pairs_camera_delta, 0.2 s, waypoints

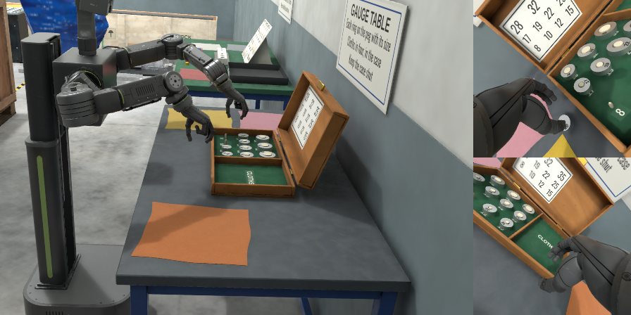R -121 -61 1571, -7 92 39, 100 4 8, 41, tips 12 13 105, 20 66 106, 6 66 106, -8 34 55, -18 33 50. L -4 -169 2000, -6 92 39, -99 -10 8, 38, tips 13 -14 105, 20 -65 105, 5 -65 105, -8 -34 55, -18 -33 50. Base. Camera 703, 7 -92 -39

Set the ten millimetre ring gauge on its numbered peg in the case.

R: position x=+0 y=+0 z=+0 rotation rx=-0.1 ry=+0.0 rz=+0.0 thumb thumb_x=+0 thumb_y=+0 thumb_z=+0 index index_x=+0 index_y=+0 index_z=+0 middle middle_x=+0 middle_y=+0 middle_z=+0 ring ring_x=+0 ring_y=+0 ring_z=+0 little little_x=+0 little_y=+0 little_z=+0 | L: position x=+2 y=+9 z=+25 rotation rx=+0.0 ry=-0.9 rz=-0.3 grip=+1 thumb thumb_x=+0 thumb_y=+0 thumb_z=+0 index index_x=+0 index_y=+0 index_z=+0 middle middle_x=+0 middle_y=+0 middle_z=+0 ring ring_x=+0 ring_y=+0 ring_z=+0 little little_x=+0 little_y=+0 little_z=+0 | base forward=+0 left=+0 turn_left=+0.0
